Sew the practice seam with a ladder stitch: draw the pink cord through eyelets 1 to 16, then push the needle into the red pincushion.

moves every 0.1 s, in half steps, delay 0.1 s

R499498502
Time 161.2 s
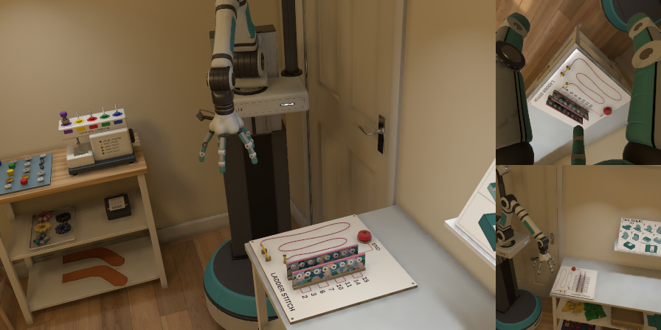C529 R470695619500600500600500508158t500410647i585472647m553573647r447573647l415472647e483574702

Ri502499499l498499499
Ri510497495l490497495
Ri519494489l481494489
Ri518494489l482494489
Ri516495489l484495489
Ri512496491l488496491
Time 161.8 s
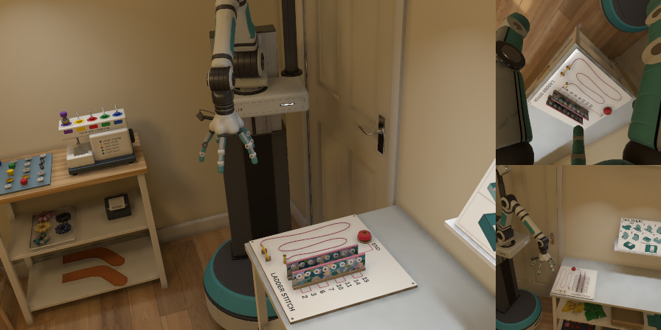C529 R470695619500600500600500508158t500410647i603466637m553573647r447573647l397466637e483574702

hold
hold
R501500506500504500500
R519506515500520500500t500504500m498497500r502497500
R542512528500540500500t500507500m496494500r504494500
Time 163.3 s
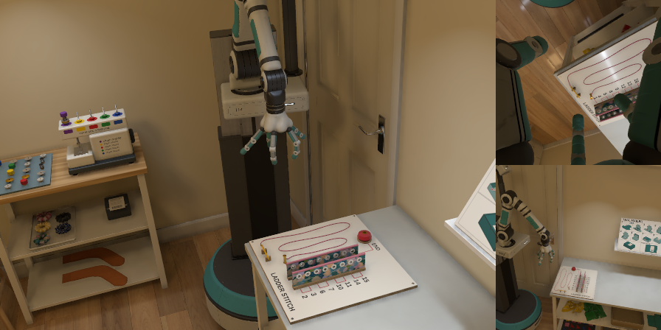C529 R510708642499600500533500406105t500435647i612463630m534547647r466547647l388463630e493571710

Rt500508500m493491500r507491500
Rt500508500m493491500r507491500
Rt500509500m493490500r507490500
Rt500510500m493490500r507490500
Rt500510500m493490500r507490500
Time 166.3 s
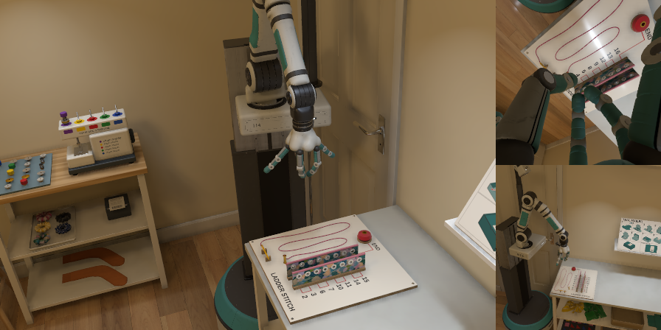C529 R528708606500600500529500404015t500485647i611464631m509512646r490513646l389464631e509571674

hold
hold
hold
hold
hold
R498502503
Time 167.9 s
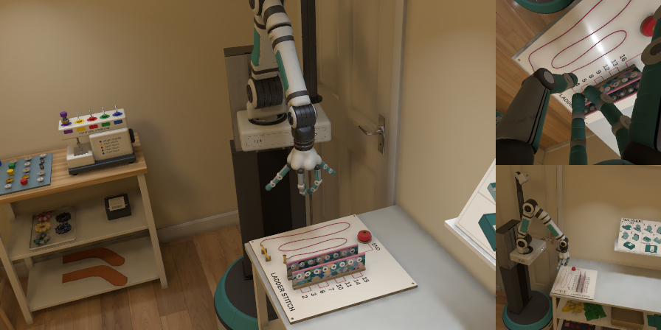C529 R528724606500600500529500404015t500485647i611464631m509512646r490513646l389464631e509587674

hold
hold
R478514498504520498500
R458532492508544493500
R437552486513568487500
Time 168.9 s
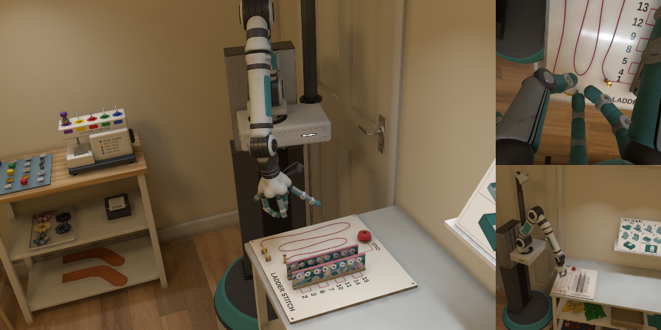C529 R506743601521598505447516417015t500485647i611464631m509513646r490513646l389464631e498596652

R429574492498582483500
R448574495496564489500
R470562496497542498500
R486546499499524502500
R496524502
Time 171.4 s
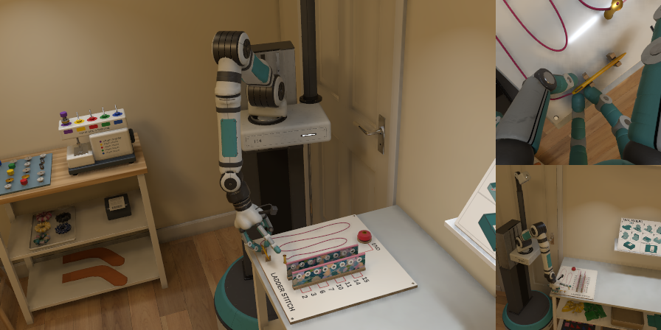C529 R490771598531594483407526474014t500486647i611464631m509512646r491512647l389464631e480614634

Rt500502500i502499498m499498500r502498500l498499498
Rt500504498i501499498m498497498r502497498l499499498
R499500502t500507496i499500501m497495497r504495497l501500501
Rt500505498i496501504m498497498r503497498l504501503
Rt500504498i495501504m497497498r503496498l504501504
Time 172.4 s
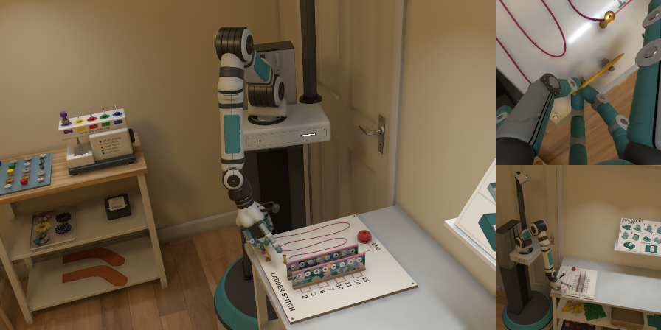C529 R492767595530594484407526475004t500491646i602467639m506509646r493508646l400468640e482611635

R558464446503500502500i501500499r503497498l503501502
R557468448503498502500t500504498m498497498l503501502
R540488463t500505498m498496498r504496498
R522510479502500501500t500506497i502499499r504496497l502501501
R507512491i502499499m497495498l503501501
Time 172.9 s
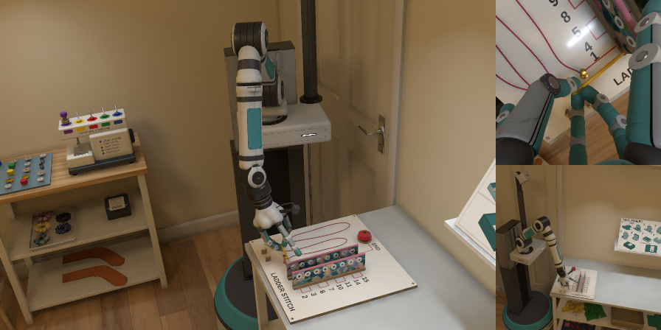C529 R506761583528595487406524474004t500491646i599468641m506509646r493508646l403468642e494609635

Rt500505497l503501502
Rm498496498l504501502
Rt500504498r503497498
Ri502499498m498497498l500500499
Ri503499497l498499498
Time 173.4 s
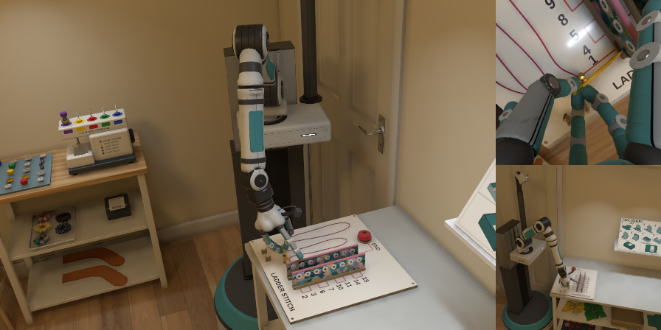C529 R506762582528595487406524475004t500491646i599468641m506509646r493509646l408470644e494610633

R501500498494502498500t500503498i504499497l496499498
R505504494487506494500i506498496r503498498l495499498
R506506487484506495500i507498495m499498499l496499498
R505506481487502497500l497499498
R506504474488500498500t500504498m498497498r503497498l499499499
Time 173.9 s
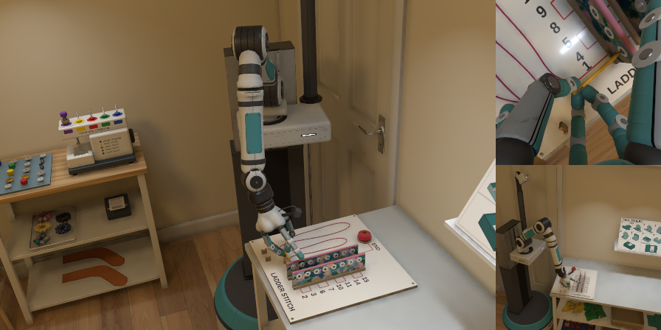C529 R507763579530593478406525475005t500491646i602467638m506509646r493509646l403469641e494611633

R509504469490500497500t500505498i501500499l501500501
R509504469492500497500i499500500m497496498r503496498l503501502
R508500471496500499500
R507498475t500504498m498497498r503497498
R506498477t500503498i504499497l500500499
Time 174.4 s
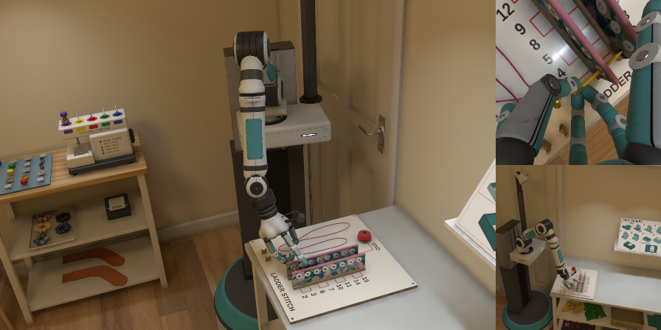C529 R510764570531591472407524474004t500491646i599468641m506509647r493509647l404469642e495614630

R502498484t500502499i506498495m499498499r502498499l497499498
R501498493i508498494l494498496
Rt500502499i508497494r502499499l493498496
Rt500502499i508497494m499499499l493498496
Ri506498495l494498496
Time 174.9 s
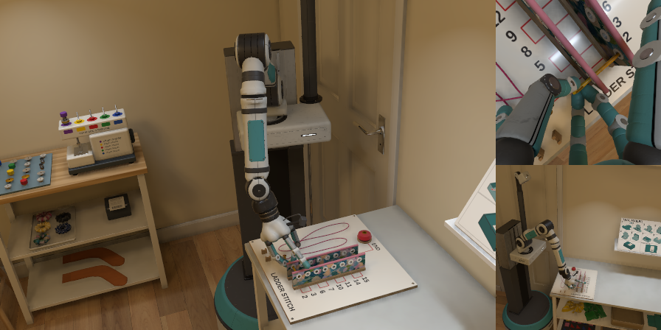C529 R511764567531591472407524474005t500491647i604466637m506509647r493509647l399467638e496615628

Rt500501499m500499499r501499499l496499497
Rt500498500i504499497m501500500r500501500l496499496
Rt500495500i506498494m502502500r499503500l494498495
Rt500495500m502503500r498503500l494498494
Rt500496500
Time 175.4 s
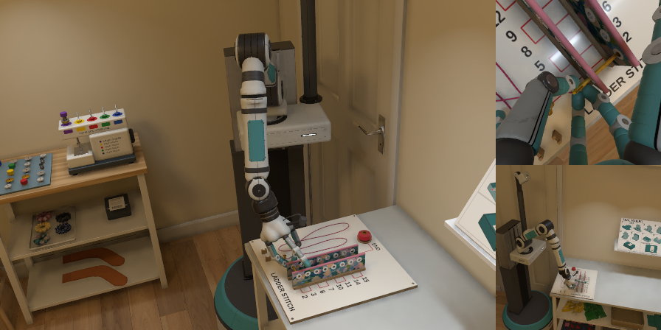C529 R511764567531591472407524474010t500487647i610464632m508510647r492510647l390464632e496615628

hold
Rl496499496
Rl496499496
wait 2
R498498509
R493498525
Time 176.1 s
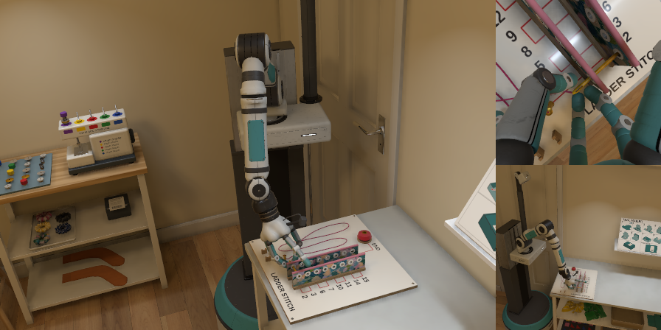C529 R511764567531591472407524474015t500484647i612464629m509512647r491512647l390465632e496615628

R493498535500508500500
R499498533503520500500
R510498523507528498500
R516496505507530498500
R516498490506524499500
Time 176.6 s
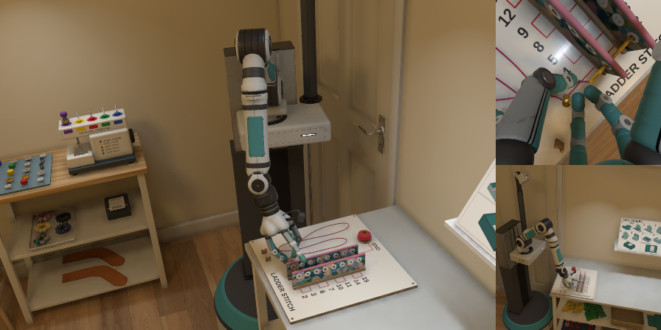C529 R511764574528591470404525487015t500484647i612464629m509512647r491512647l390465632e497612631

R513498477
R510498472
R507498472
R506498479
R502498491
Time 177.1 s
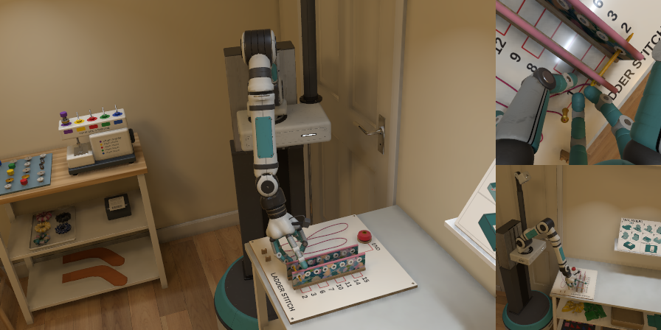C529 R514764568525592470403526498015t500484647i612464629m509512647r491512647l390465632e500614629

R497490500500498500500
R491474508506492499500
R488466508508484499500
R490468497511480499500
R492476484514476498500
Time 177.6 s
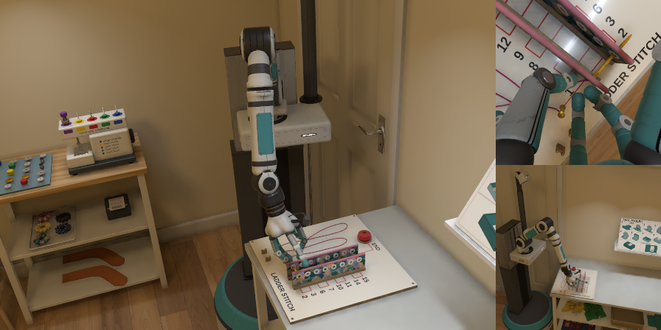C529 R513760568527593475404526492015t500484647i612464629m509513647r491512647l390465632e499611632

R493480477516474500500
R495480478516472500500
R495478478516472500500
R499484466517470498500
R507494449518464497500
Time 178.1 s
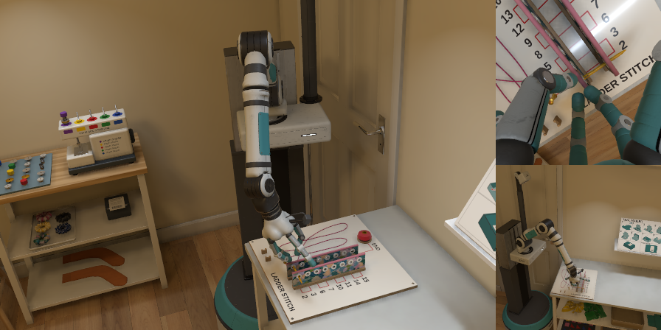C529 R512754562532595496408529473015t500484647i612464629m509513647r491512647l390465632e497615629

R511500437519460495500
R513504439521462496500
R511520445518466497500
R509534456514472498500
R506540479508484499500
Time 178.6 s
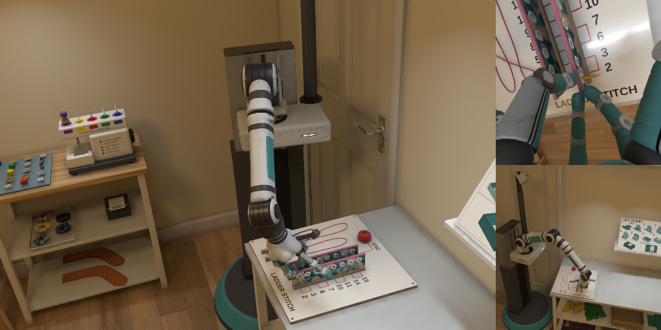C529 R515755547531592525423539450015t500484647i612463629m509513647r491512647l390465632e499637614

R503538500
R502526507
R505514507
R505506504
hold
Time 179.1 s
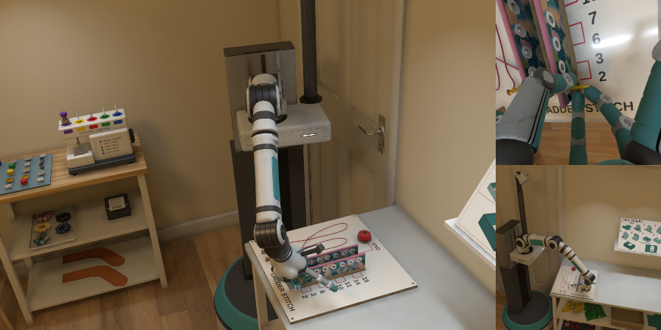C529 R516764546529591531427542446015t500484647i612463629m509513647r491512647l390465632e500649610

hold
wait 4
R497496500
hold
hold
hold
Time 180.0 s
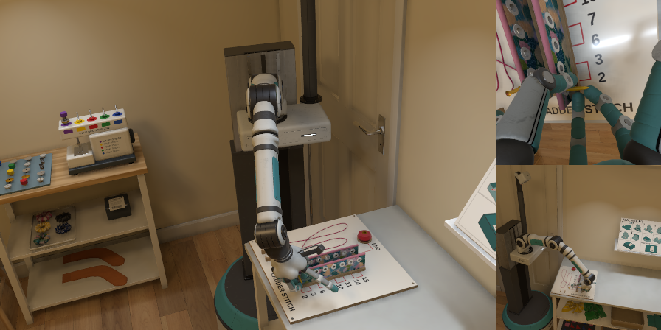C529 R516764545529591530427542446015t500484647i612463629m509513647r491512647l390465632e500649610

Rt500504500m498497500r502497500
Rt500505500m497496500r503496500
Rt500505500m497496500
Rt500503498i499500501m498497498r502497498l497499497
Rt500506496i497501503m496495496r504496496l500499500
Rt500506496i495502505m496495496r504496496l503501503
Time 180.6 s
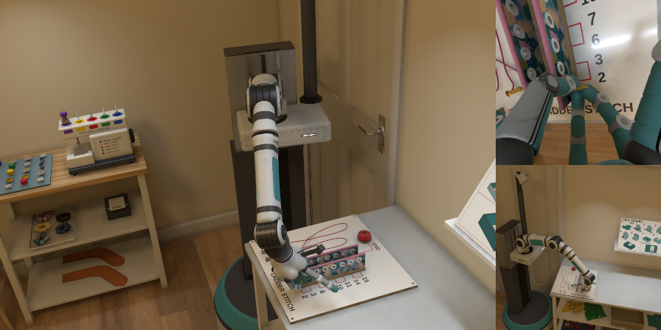C529 R516764545529591530427542446006t500489646i612464629m507509647r493508646l391465632e500649610

Ri494502505l506502504
Ri494502505r504497498l506502505
R500498500502508504500i494502505m496495497l506502505
R501498496505522509500t500506497i494502504l506502504
R504496485507532511500i494502504m496495496r504496497l504501503
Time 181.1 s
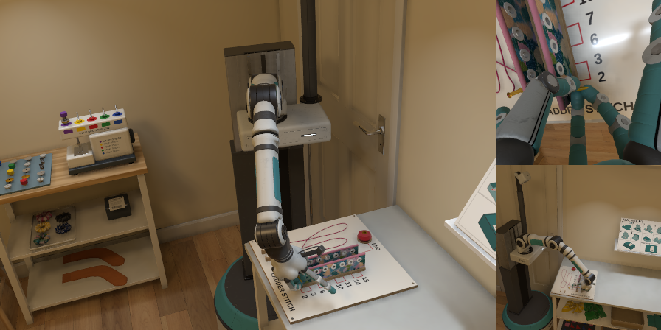C529 R516764545529591530423541450004t500490645i604466637m507509646r494507645l398467638e500649610

R509494476508534509500i494502504m495495496l503501502
R512492466505524507500i493502504m495495496l503501502
R512492456497510500500i493502504l501500500
R513486452487502494500t500503498i494502503m497497498r503498498l501500500
R515476453478500493500i495502502l501500500
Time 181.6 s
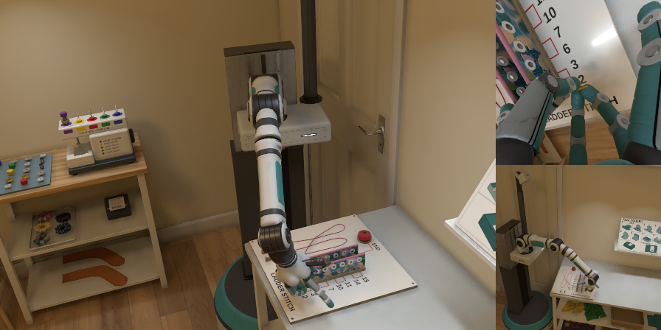C529 R519763535530592526413538468003t500490645i594469643m507508646r494507645l403468642e502655609

R514458457466498485500l503501502
R511440463452498477500i499500501r502498499l504501502
R507422465448498479500t500505497m496496497r503497498
R507410465453496485500i499500501m495496497l502501501
R514406463459494490500t500503499m496497498r502498499l502501501
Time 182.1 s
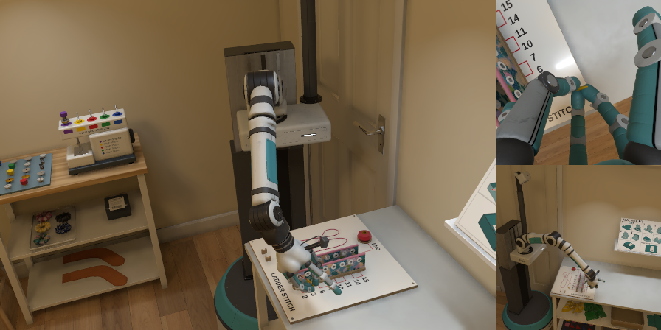C529 R523748522544589491419535452003t500490645i591470645m507508646r494507645l407470644e500639613

R516404461465494493500l502501501
R520414472473480496500i500500499
R525436491483456502500t500504498i501500499r503498498
R532470515496430512500
R537504540506410525500
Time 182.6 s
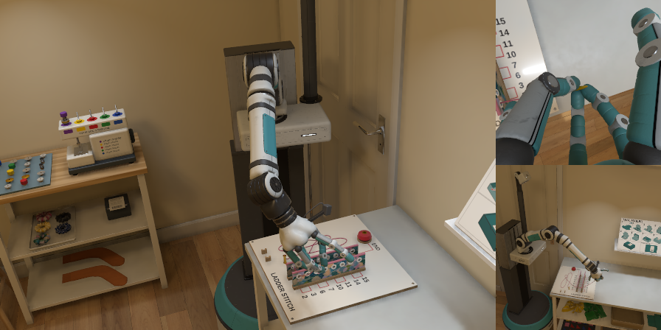C529 R530726516551584482437522426004t500490646i590471644m507508646r494507645l409470644e500628619

R535524559508398532500t500505497m496496497r503497498l501500500
R528530571502394532500t500506497i499500501m495495497
R519532579496394530500t500507496m495495496r504496497l501500500
R508532583492394527500
R494534585488392521500m495495496r505495497
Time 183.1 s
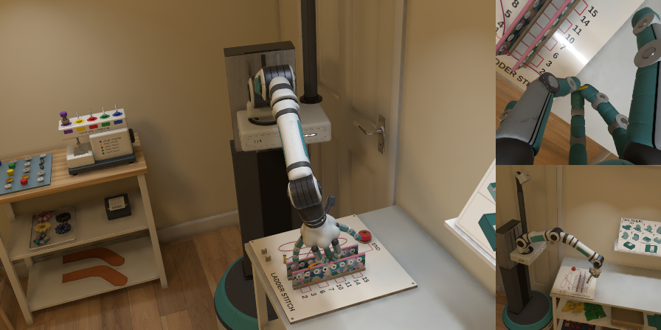C529 R537734534520596520522516404003t500490646i590471645m507508646r494507645l410471645e511636615

R481536585485392519500t500506497
R471536579482394513500
R458536572480394509500
R447538563479394504500
R442540551480396499500
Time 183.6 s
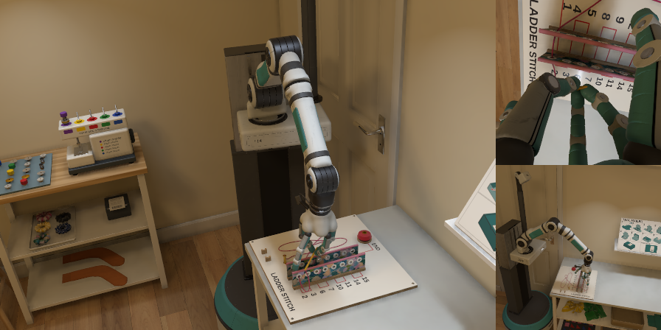C529 R528745554490599506594511467003t500490646i589471645m507507646r494506646l410471645e518619626

R445538538481408498500
R453536527487426497500
R468530515492452497500t500505497m495496497
R484526508497478498500l501500501
R496518505
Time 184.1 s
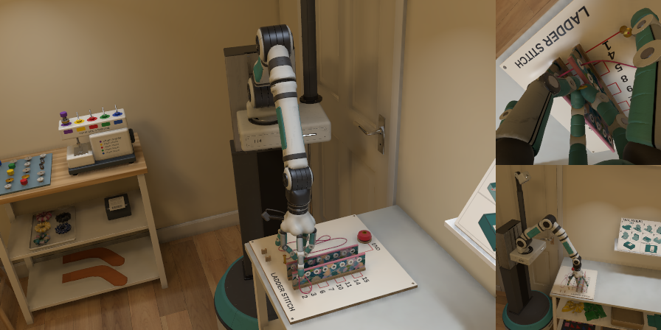C529 R517755561495599488594508532003t500490646i589471645m507508646r495506646l410471645e512612632

R499506502t500503499i501500499m496497498r503498498l499500500
Ri503499498l497499499
Rt500505498r503497498
Rt500505497i501500500m496497497r503498498l499500499
hold
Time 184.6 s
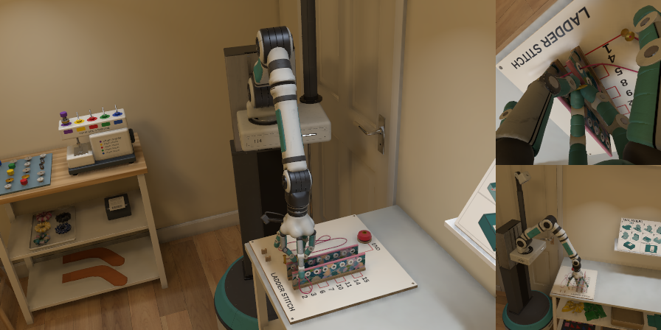C529 R517756562495599488594508533003t500490647i592470644m507507646r494506646l408470644e511613631

Rt500504498i501500500m496497498l500500499
Ri502499499l498499499
Ri501500499l499500499
Rt500502499m498499499r501499499l500500501
Rt500500499i499500501m500500499r500501500
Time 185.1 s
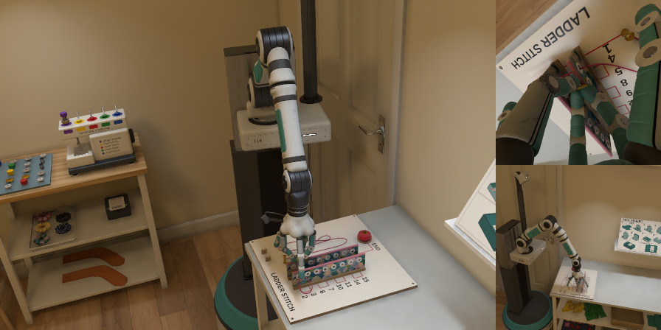C529 R517756562495599488594508533003t500489647i593470643m507507646r494506646l408470643e511613631

Rt500499500i499500501m501501500r500501500l501500501
Rm501501500r500501500
Rt500499500m501502500r499501500
Rt500498499m502503500r499502500
Rt500497499m503504500r498503500
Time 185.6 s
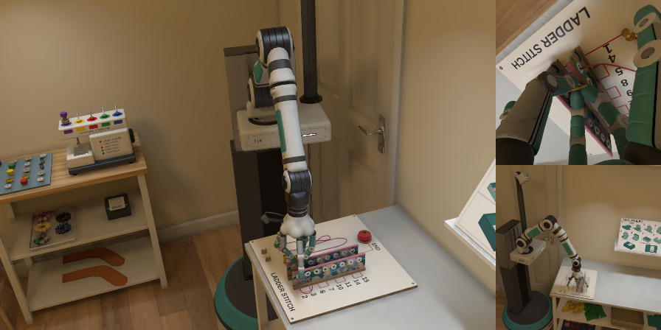C529 R517756561495599488594508533006t500488647i592470644m508508645r493507646l409470644e511613630

Rm503504501
Rm502504501
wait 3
Rm501502502
R499498502
R499488492504502498500
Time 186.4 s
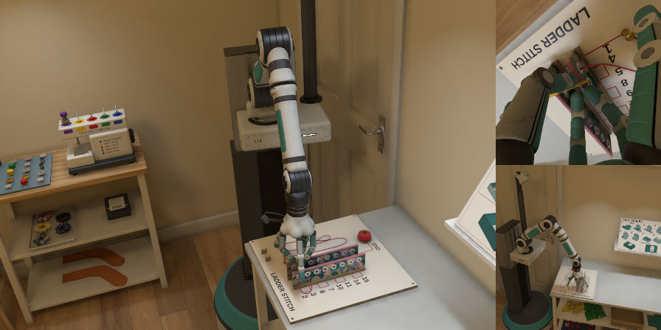C529 R517756562495599488594508533013t500485646i592470644m510512645r491510646l409470644e511613630

R501478480512506497500
R501482467525510491500i508498495m499500500r500501500l492498495
R502494458537512486500i512496492m499499500r500502501l486496491
R503500451541514484500t500500501i513496492l484495489
R503502454533512488500i512496491l488496491
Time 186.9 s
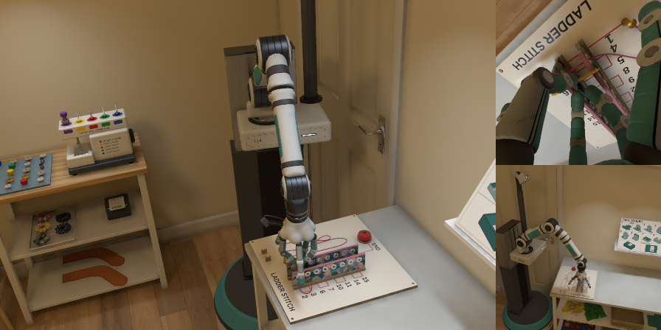C529 R518753555501600506596497527014t500485646i598468641m510513647r491511646l402468641e510620624

R504504463520506491500i509497492l492497493
R503502477509502495500i504498496m499500500r500501500l495498495
Ri505498495
Rl498499498
hold
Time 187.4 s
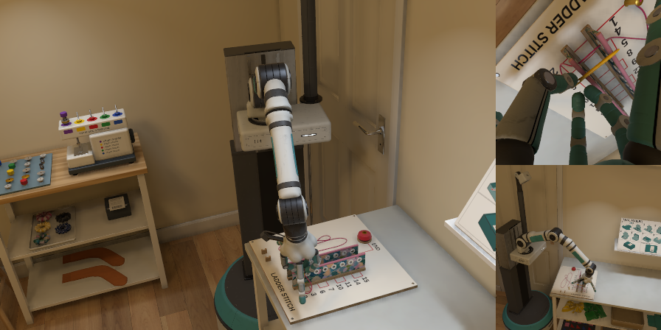C529 R519754547509597524597486520014t500485647i608465634m509512647r491512647l389464630e508635615

hold
R499506502500498500500
R500514500500496500500
R500516500500496500500
R499512502
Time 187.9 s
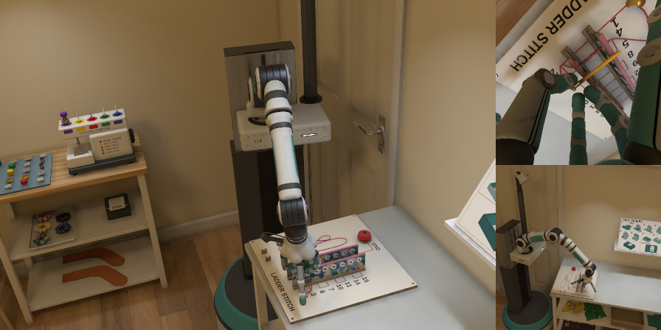C529 R519756547508597524597486521014t500485647i608465634m509512647r491512647l388463629e508636615

R499506502
hold
hold
Rt500502500m499499500r500499500
Rt500505500m497496500r502496500
Rt500503498m498497498r501498499l500501501
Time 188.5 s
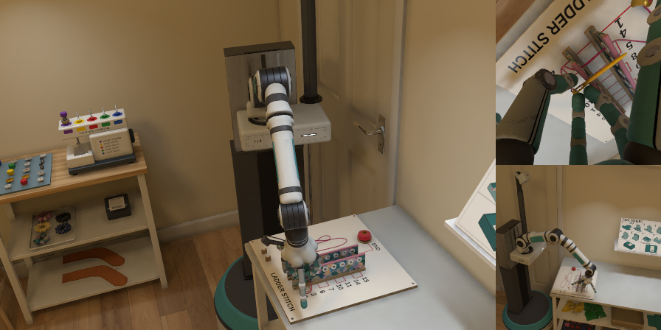C529 R519758547508597524597486522013t500486647i608465634m508512647r491512647l388463629e508637614

Rt500501500m499499500r501500500l499500500
Rt500501500m499498500r502498500
Rt500503499m498498499r502498499l501500501
Rt500501500m499499500r501500500
R504488495498500506500m499499499r501499499
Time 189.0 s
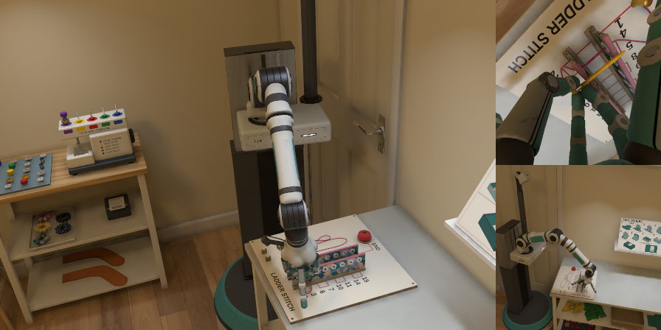C529 R519758547508597524597486522006t500489646i608465634m507509647r493509646l387463629e508637614

R511476486494500513500t500504498i504499497m497497498r503497498
R529476467489498533500t500507496i501500499m495494496r504494497l504501504
R545486449482496552500t500507496i497501503m495494496r505494497l507503507
R548504446482496552500i494502505l507503506
R538520456484496539500i494502505r504496497l507503506
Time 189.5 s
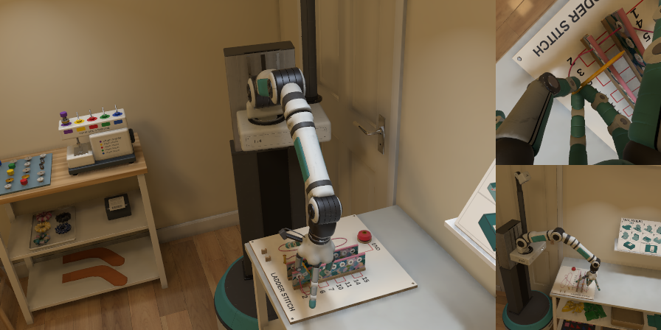C529 R526754537480597514596517524004t500490646i608465634m506508646r493508646l392465634e518640615

R520532472491498521500i494502505l505502504
R506534489497498508500t500505497i494502504m496496497l503501502
R500524497i497501502
Rr503497498
Ri503499498l501500501
